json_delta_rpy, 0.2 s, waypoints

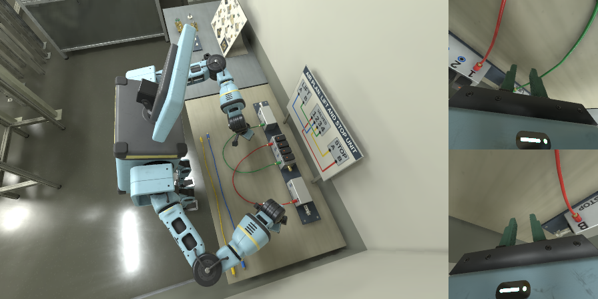R 525 -460 86, 29 -18 -94, 51 86 0, 28. L 496 14 84, 34 10 -94, -61 78 -14, 28. Base. Camera 247 -503 1084, 10 42 -90, 98 -21 1

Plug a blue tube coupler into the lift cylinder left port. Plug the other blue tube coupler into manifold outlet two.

{"right": {"position": {"x": -26.3, "y": -20.5, "z": -1.1}, "rotation": {"roll": -0.2, "pitch": 0.1, "yaw": -9.0}}, "left": {"position": {"x": -27.9, "y": 13.7, "z": -0.8}, "rotation": {"roll": 0.9, "pitch": 1.3, "yaw": 8.9}}}
